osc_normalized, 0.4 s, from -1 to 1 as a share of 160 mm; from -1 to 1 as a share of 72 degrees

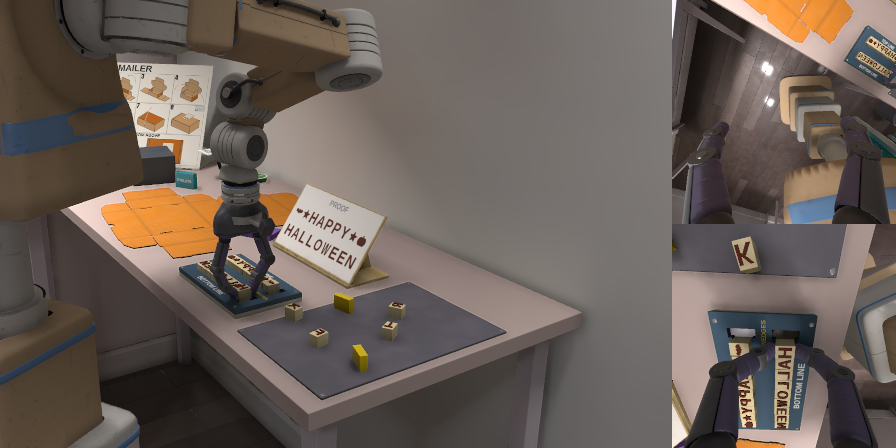R 304 -203 28, 0 0 -100, -87 49 0, 17, tips 0 -16 146, 0 17 147. L 282 203 368, 0 0 -100, 0 -100 0, 126, tips 0 75 146, 0 -74 147. Base. Camera -636 -821 515, 85 41 -32, 44 -90 1

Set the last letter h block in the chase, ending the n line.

[0.002, 0.002, 0.055, 0.000, 0.000, 0.000, 0.38, 0.000, -0.129, 0.020, 0.000, 0.151, 0.030, 0.000, 0.000, 0.000, 0.000, 0.000, 0.000, -1.00, 0.000, 0.000, 0.000, 0.000, 0.000, 0.000, 0.000, 0.000, 0.000]
